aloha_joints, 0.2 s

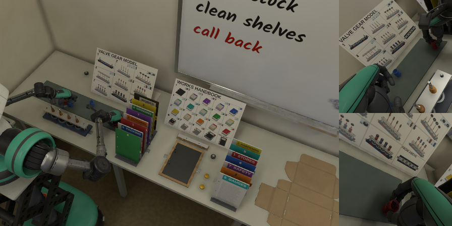R joints 33 38 -49 93 15 -66 60, 539 -203 45, 1 1 -100, 97 -23 1, 22, tips 15 27 125, 24 63 126, 6 64 126, -10 40 66, -21 39 59. L joints 29 31 -42 112 27 -70 29, 473 51 134, 0 -10 -100, -92 38 -4, 15, tips 17 -26 107, 17 -68 107, 6 -44 73, -10 -40 64, -22 -40 57. Torso joints 298. Base. Camera -273 -937 1576, 54 25 -80, 46 -89 3
[0.499, 0.541, -0.737, 1.954, 0.474, -1.213, 0.505, 0.16, 0.017, -0.026, 0.107, 0.017, -0.068, 0.107, 0.006, -0.044, 0.073, -0.010, -0.040, 0.064, -0.022, -0.040, 0.057, 0.574, 0.664, -0.851, 1.630, 0.254, -1.144, 1.047, 0.23, 0.015, 0.027, 0.125, 0.024, 0.063, 0.126, 0.006, 0.064, 0.126, -0.010, 0.040, 0.066, -0.021, 0.039, 0.059, 0.298, 0.000, 0.000, 0.000]

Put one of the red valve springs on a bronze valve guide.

[0.505, 0.588, -0.694, 1.888, 0.496, -1.181, 0.479, 0.15, 0.018, -0.026, 0.107, 0.017, -0.069, 0.108, 0.007, -0.043, 0.074, -0.010, -0.040, 0.065, -0.021, -0.040, 0.058, 0.574, 0.664, -0.851, 1.629, 0.254, -1.143, 1.047, 0.06, 0.016, 0.037, 0.122, 0.024, 0.061, 0.125, 0.006, 0.060, 0.124, -0.010, 0.040, 0.063, -0.020, 0.039, 0.056, 0.298, 0.000, 0.000, 0.000]
